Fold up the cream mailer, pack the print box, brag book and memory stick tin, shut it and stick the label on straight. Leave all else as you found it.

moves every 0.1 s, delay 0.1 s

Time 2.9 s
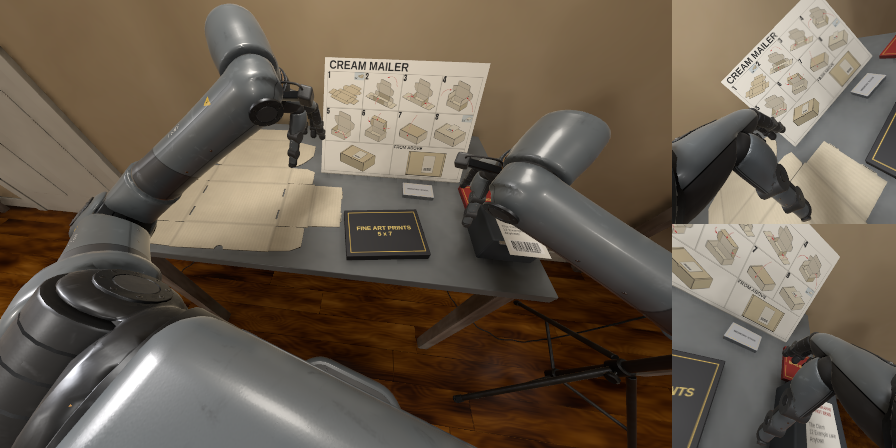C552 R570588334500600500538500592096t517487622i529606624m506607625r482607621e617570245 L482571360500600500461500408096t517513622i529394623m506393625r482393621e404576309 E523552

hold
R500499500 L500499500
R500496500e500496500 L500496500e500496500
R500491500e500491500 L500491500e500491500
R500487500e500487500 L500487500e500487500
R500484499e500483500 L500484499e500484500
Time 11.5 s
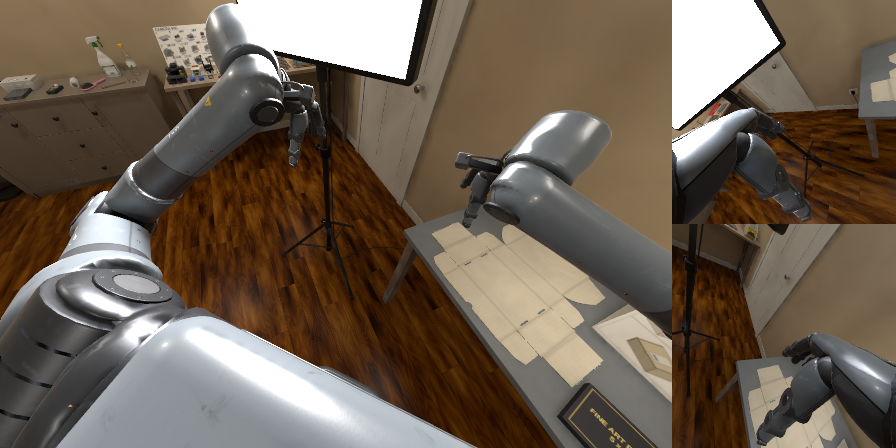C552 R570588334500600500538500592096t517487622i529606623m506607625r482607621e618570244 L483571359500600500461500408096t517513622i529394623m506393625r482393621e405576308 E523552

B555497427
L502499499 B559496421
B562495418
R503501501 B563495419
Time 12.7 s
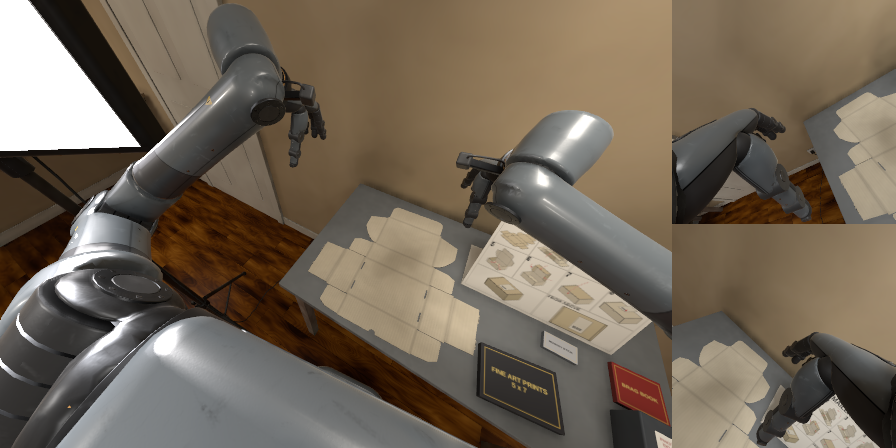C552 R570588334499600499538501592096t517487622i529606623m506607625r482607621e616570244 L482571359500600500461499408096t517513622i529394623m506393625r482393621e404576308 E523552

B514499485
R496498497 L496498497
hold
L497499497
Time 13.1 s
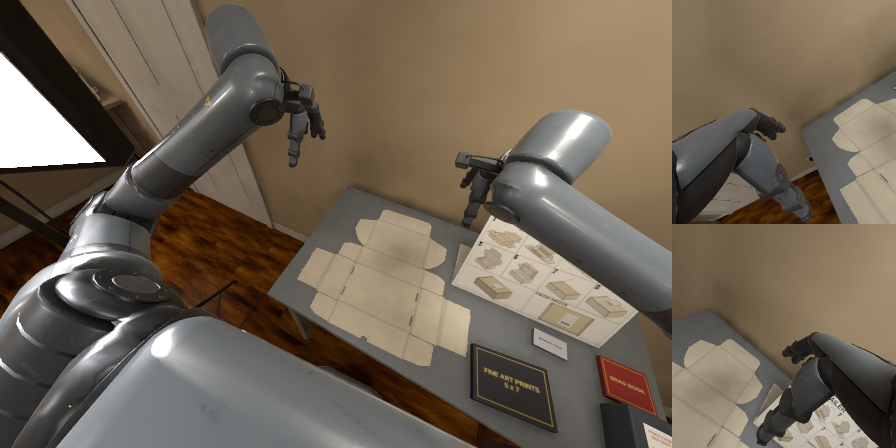C552 R570588334499600500538501592096t517487622i529606623m506607625r482607621e617570245 L482571360500600500461500408096t517513622i529394623m506393625r482393621e404576309 E523552

hold
hold
hold
hold
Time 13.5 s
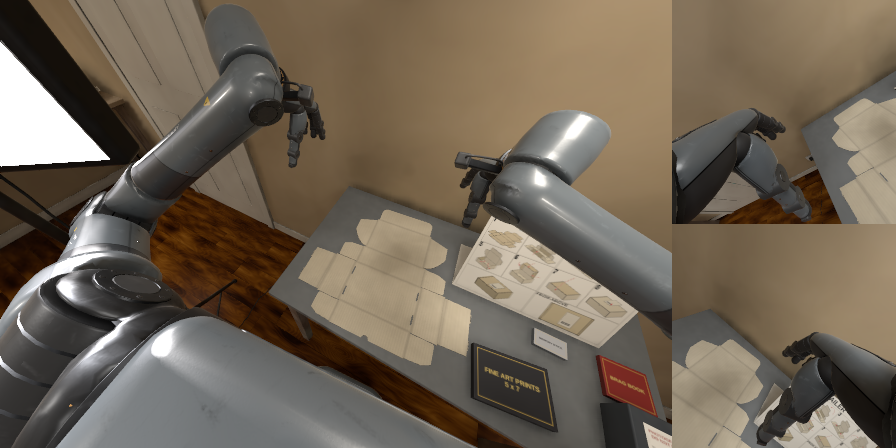C552 R570588334500600500538500592096t517487622i529606623m506607625r482607621e617570245 L482571359500600500461500408096t517513622i529394623m506393625r482393621e404576309 E523552

hold
hold
hold
B500500500 E497501
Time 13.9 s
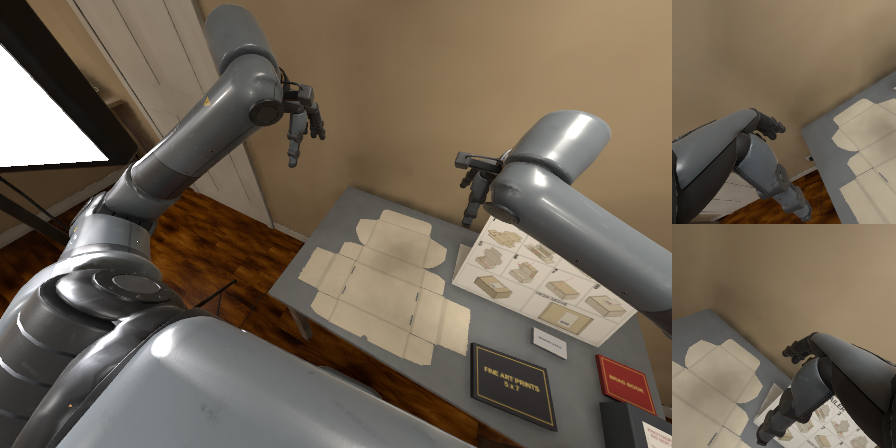C552 R570588334500600500538500592096t517487622i529606623m506607625r482607621e617570246 L482571360500600500461500408096t517513622i529394623m506393625r482393621e404576309 E523552

E478505
E448511
E419518
E404521
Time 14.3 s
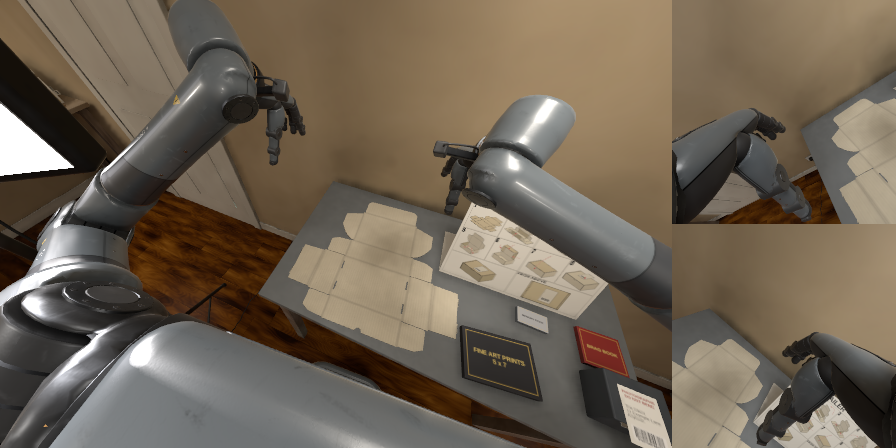C554 R551587346500600500521500598096t517487622i529606623m506607625r482607621e612569266 L460570355500600500478500403096t517513622i529394623m506393625r482393621e392575292 E513554

E411520
E438514
hold
hold
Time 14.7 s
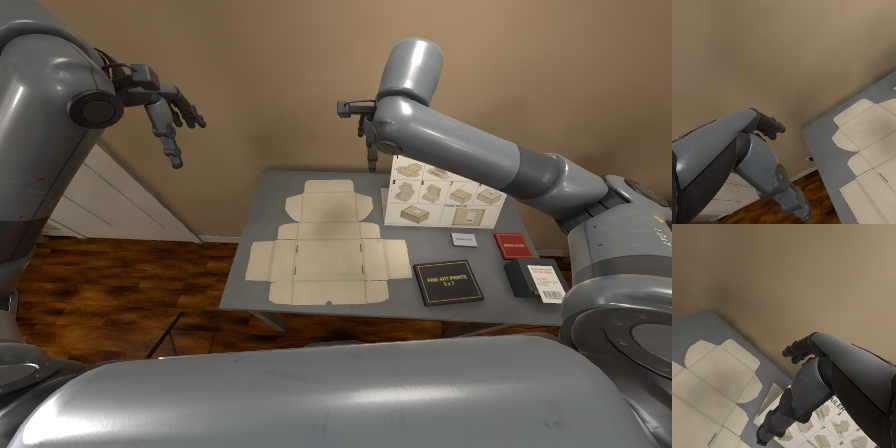C558 R513586357500600500490500600096t517487622i529606623m506607625r482607621e596568301 L424569338500600500509500400096t517513622i529394623m506393625r482393621e378574257 E495558

hold
hold
hold
hold
R504516501493507501500t500501501i500499501m500498500r500498500 L503519504494493498500t500499500i500501500m500502500r500502500
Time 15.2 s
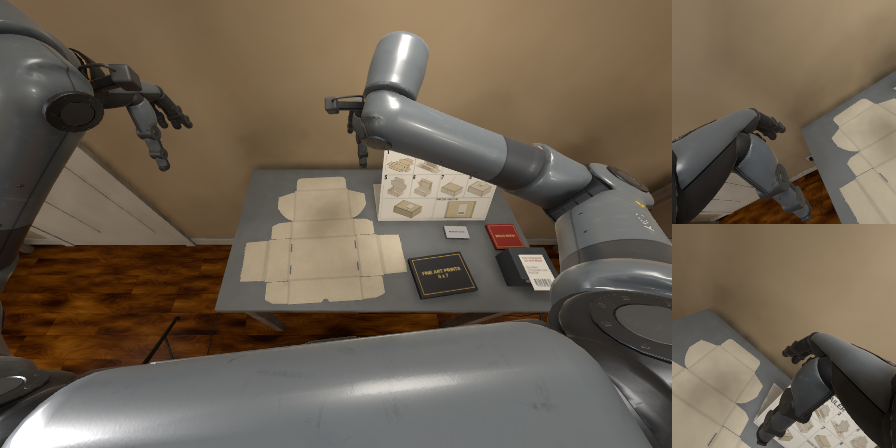C558 R511586357500600500489500599096t517487622i529606623m506607625r482607621e595568302 L422569337500600500510500401096t517513622i529394623m506393625r482393621e378574255 E494558

R509532503486515502500t500504501i500498501m500499500r501494500 L506539509488486495500t500496501i500502501m500501500r501506500e500493506
R512542505483520503500t500517504i499491503m500495501 L508550513484482494500t500482504i499510503m500506501r501506500e499490509
R513546506481522503500t500503501i499493501m500496500r500497500 L508555513483479493500t500497501i499508501m500504500r500503500e503494514
R514549505480523503500t500505500m500491500r500495500 L508558513482478493500t500495500m500509500r500505500e508502518
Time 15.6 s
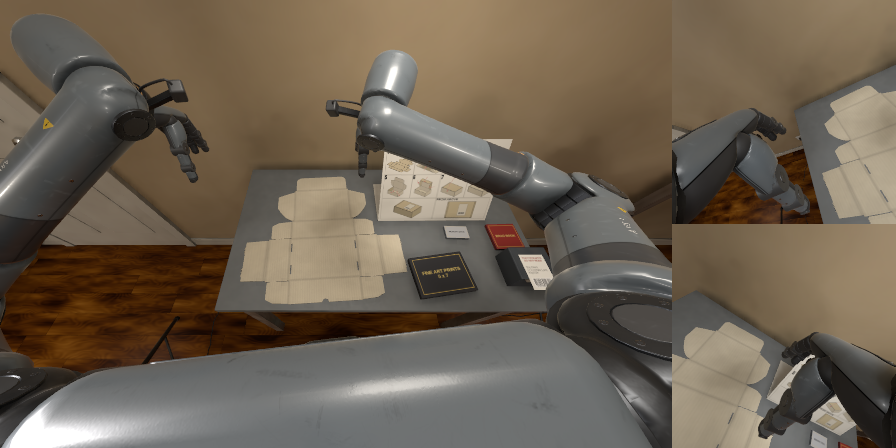C558 R515602358493597476516525596087t517498625i528599626m506603625r483601621e592574302 L426588341511597479534477409086t517502625i528402626m506398625r483399621e379571260 E494558

R514549504481524503500t500503499i500496499m500489500r501493500 L508559512482477493500t500499499i500503499m500506500r501508500e511505519
R515550502486526503500t500503500i500496500m500489500r501490500 L508560511487475494500i500502499m500509499r501510500e513514515
R515550501492528504500t500505500i500495500m500495500r501494500 L508561510492473495500t500495500i499506500m500506500r501506500e515524508
R515550500496531503500t500504500i499491500m500495500r500495500 L508561509496471495500t500491500i499510500m500510500r500505500e516528503
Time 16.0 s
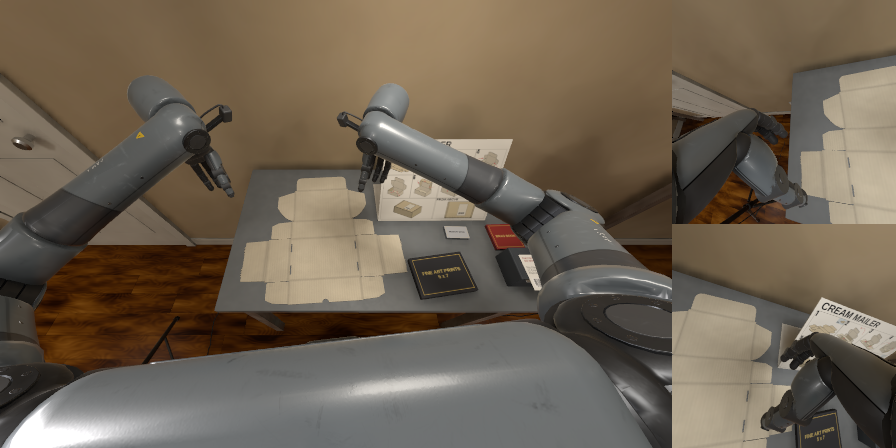C558 R521624359474589461548546575076t517500624i528593625m506591625r483592621e590582298 L430615346531589467560455434077t517501624i528407625m506407624r483408621e384577266 E494558

R515549500498532503500t500508500i499490500m500493500r501493500 L509560509498470496500t500494500i499507500r501507500
R515550500498532503500t500510500i499491500m500495500r500495500 L509560508499470497500t500491500r500505500
R515550500498531503500t500509500i500497500m500495500r500495500 L509560509499470497500t500496500i500504500m500505500r500505500
R514547500499530502500t500502500i500497500m500495500r500495500 L509559509499471497500t500497500i500505500m500505500r500505500
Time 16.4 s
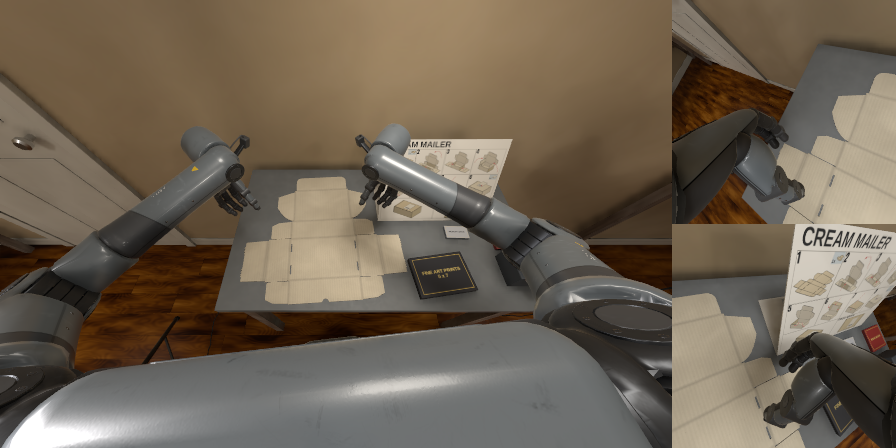C558 R527646360455586475574552543058t517510624i527583625m506586625r484586621e589592291 L434641351548586482580449468061t517491624i527414625m506415625r484414621e393590267 E494558

R513546499499530502500t500502500e495517486 L509557508499471498500t500497500
R512542499499528502500t500507499i500495499m500498499 L508551506500474498500t500497500m500501500
R511536499499523502500t501521497i499489499m500495499 L507543505500478498500t500486498i499507499m500504499
R506521499499513501500t500501500i500500499m500499500 L504525503500487499500t499499500i500501500m500501500
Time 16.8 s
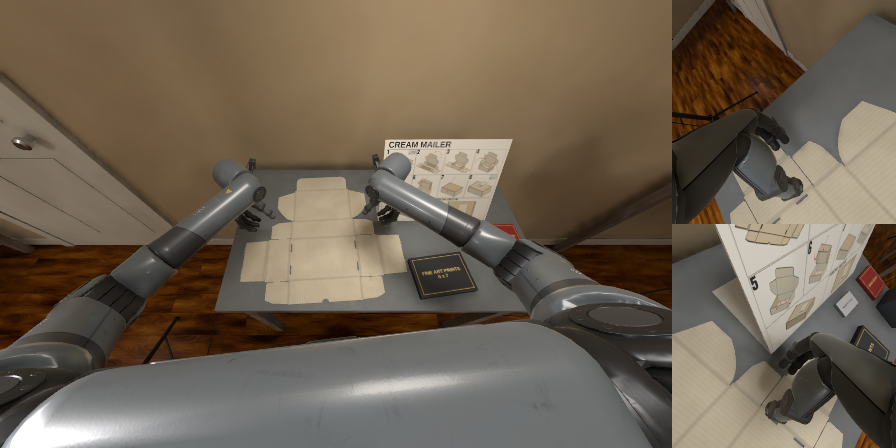C558 R532664360445584494583555509045t517518623i526578624m506581624r484582621e586600285 L438663354555584501584445501051t517486624i527420625m506419625r484418621e403599268 E494558

Ri500503500 L501508501500495500500t500501500
R499500500500501500500t499489501m500502500
R499499500m500501500 Lt500502500
hold
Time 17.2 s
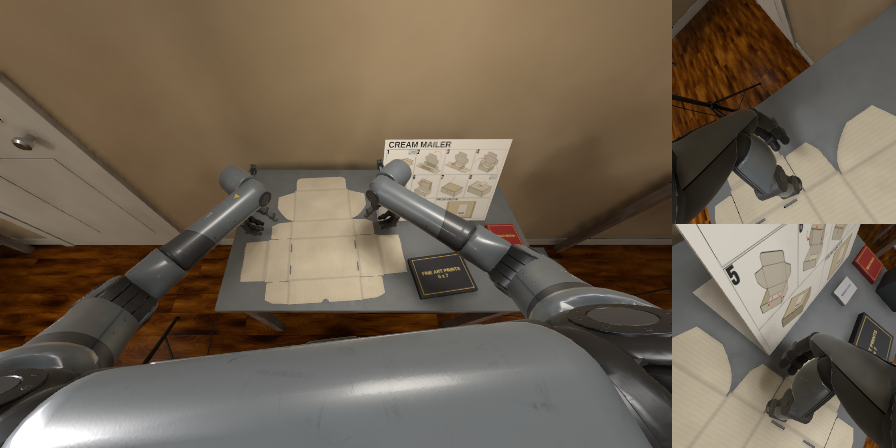C558 R532666360445583496583555504051t517513624i527580624m506581624r484582621e586600285 L439665355555584503584445505051t517487624i527420625m506419625r484418621e405600268 E494558

hold
hold
R500499501
hold
hold
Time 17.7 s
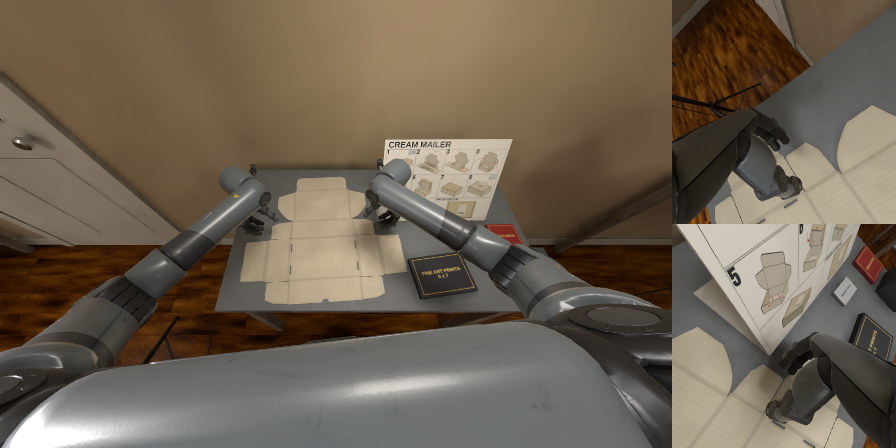C558 R532666361445583496583555505051t517512624i527580624m506581624r484582621e586600285 L439665355555584503584445505051t517487624i527420625m506419625r484418621e405600268 E494558

hold
Le503503499
Le513513495
Le522520492
L501501499e527521491
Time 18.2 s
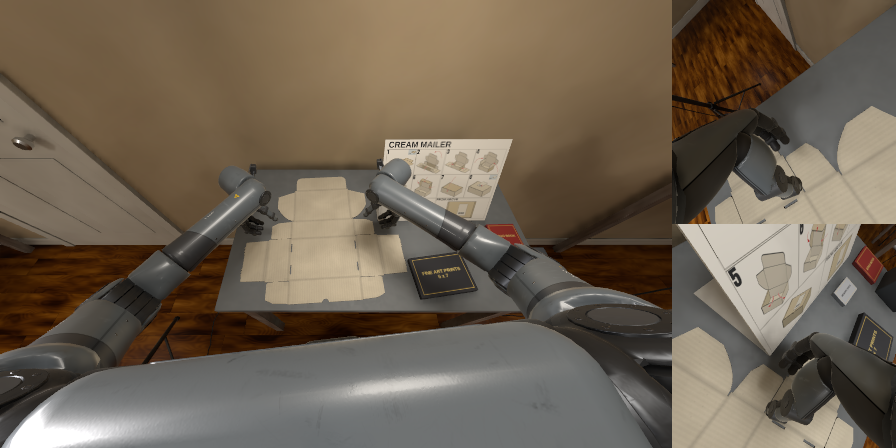C558 R532665361445583496583555505051t517512624i527580624m506581624r484582621e586600285 L439665355555584503584445505051t517487624i527419625m506419625r484418621e410605266 E494558

Le529518492
L500501499e530516494
L500501499e527512495
Le515506498
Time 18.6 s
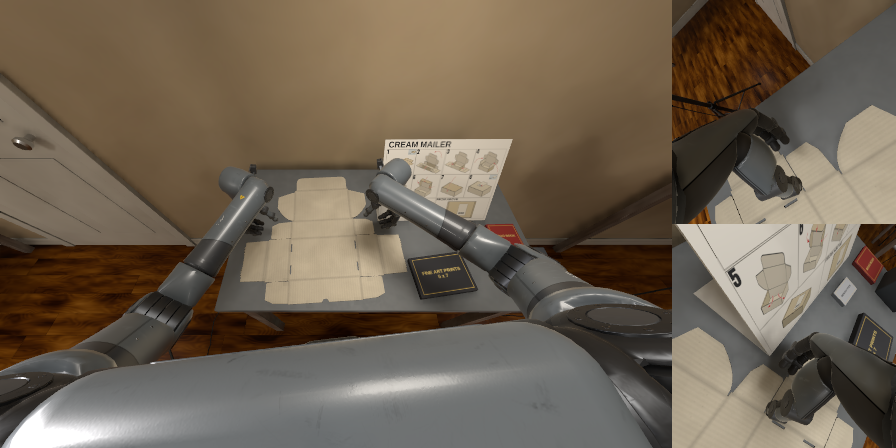C558 R532665361445583496583555505051t517512624i527580624m506581624r484582621e586600285 L439665355555584503583445505051t517487624i527419625m506419625r484418621e422612264 E494558

hold
hold
L500500500
hold
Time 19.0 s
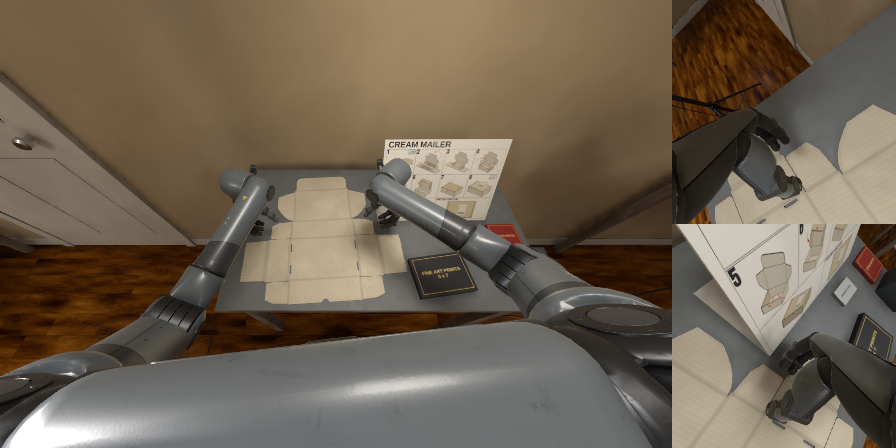C558 R532666361445583496583555505051t517512624i527580624m506581624r484582621e586600285 L439665355555584503584445505052t517487624i527419625m506419625r484418621e423612263 E494558

Re497505497
Re488514490
Re479521486
Re475522485
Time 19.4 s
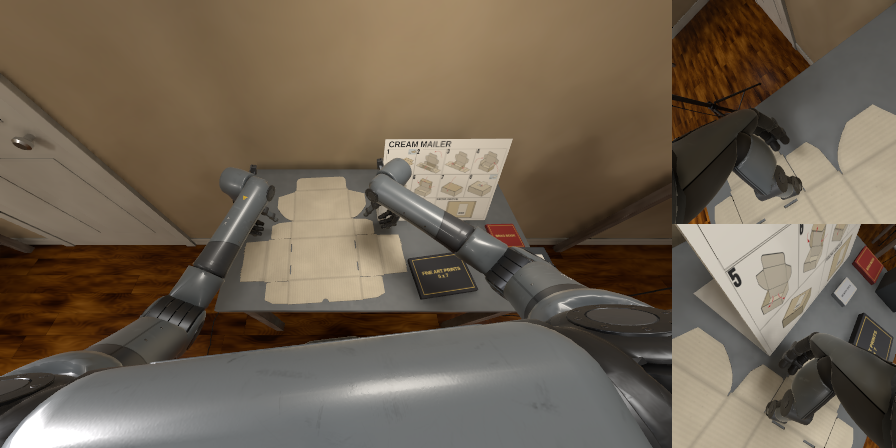C558 R532665361445583496583555505051t517512624i527580624m506581624r484582621e581605281 L439665355554584503584445505052t517487624i527419625m506419625r484418621e423612263 E494558

Re473520486
Re471517487
Re473513489
R500501499
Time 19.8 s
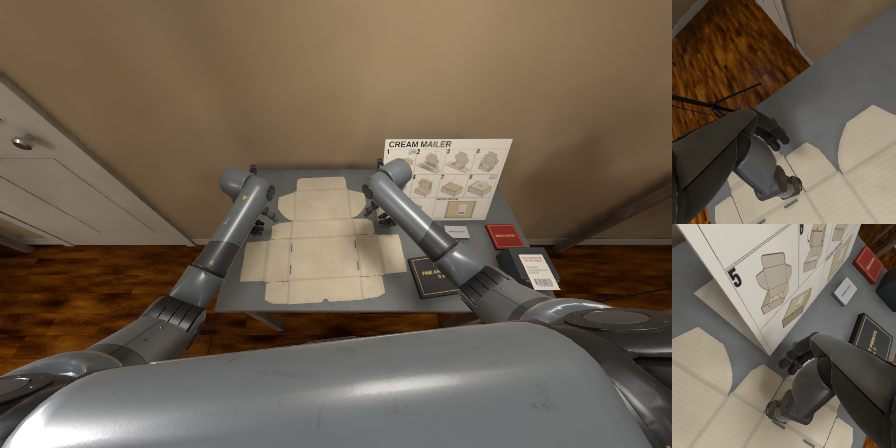C558 R532665361445583496583555505051t517512624i527580624m506581624r484582621e569613276 L439665355555584503584445505052t517487624i527419625m506419625r484418621e423612263 E494558

hold
hold
R500511499 L502511500
R499522499 L503522500
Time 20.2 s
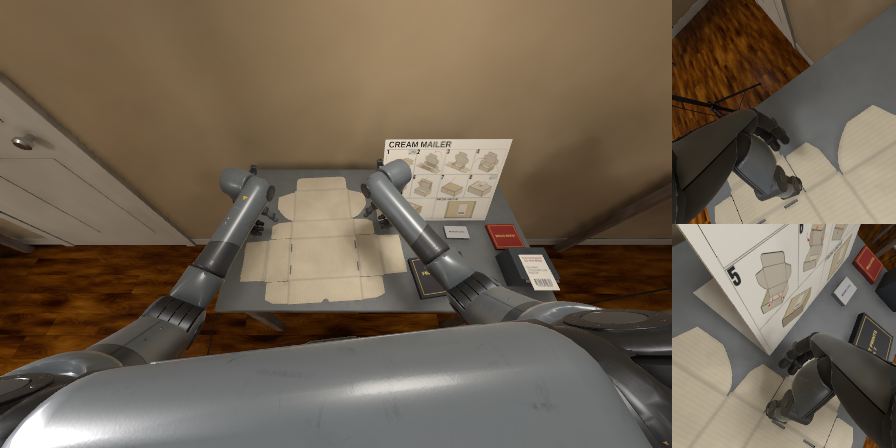C558 R532666361445583496583555505052t517512624i527580624m506581624r484582621e568613276 L439666355554584503584445505052t517487624i527419625m506419625r484418621e423612264 E494558

R499525499 L503524500
R499521500 L502521500
R500518499 L501518499
R500514499 L500513499
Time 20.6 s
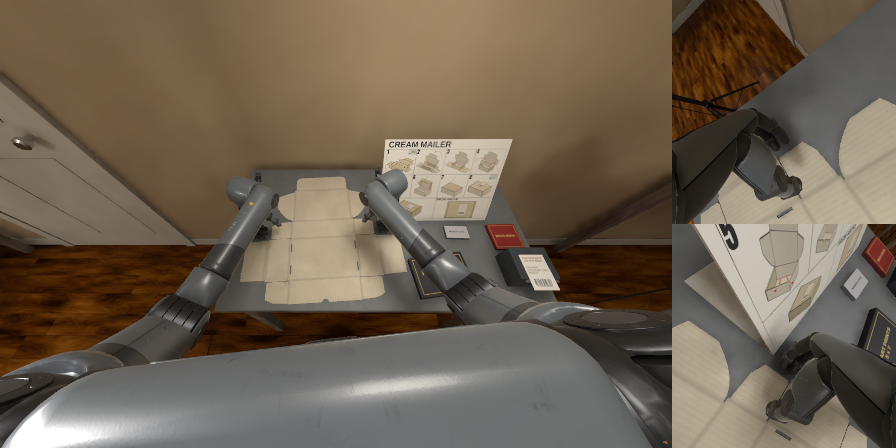C558 R532676360445583496583555505052t517512624i527580624m506581625r484582621e567614275 L440676355555584503584445505052t517487624i527419625m506419625r484418621e425612264 E494558

R500507500 L500507499
R499505500
Ri500503501 Li500497500
Rm500502501 Lm500498500
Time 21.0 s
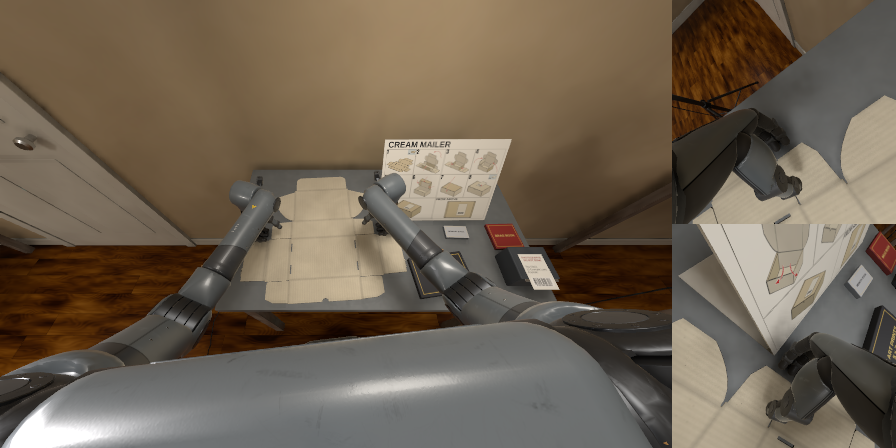C558 R532678361445584496584555505050t517512624i526578624m506579624r484580621e566614276 L440677356554584504584446505050t517487624i526422624m506420624r484420621e425612265 E494558

R498504500i500505501 Li500496500
R496502500m500503501 L504503500i500495500
R493501500i501506500m500503500r500502500 L507501500m500497500
R489501499r500501500 L510501501i500495501r500499500
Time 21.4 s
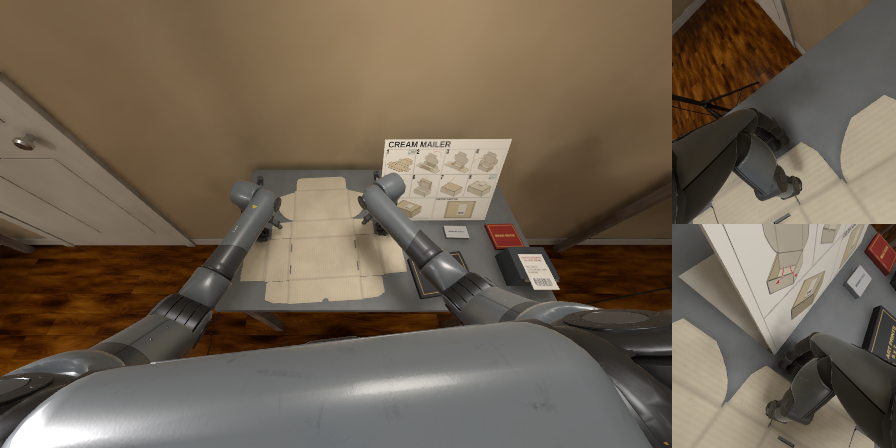C558 R531678361446584496584554505052t517512624i527580625m506582625r484581621e566614276 L441677355554584504584446505052t517487624i527419624m506419624r484419621e426613265 E494558

R488502499i500505500 L511502501m500499500
R492502499m500499500r500499500 L508502500m500501500
R496502500
R498499500i500502501 L502499499
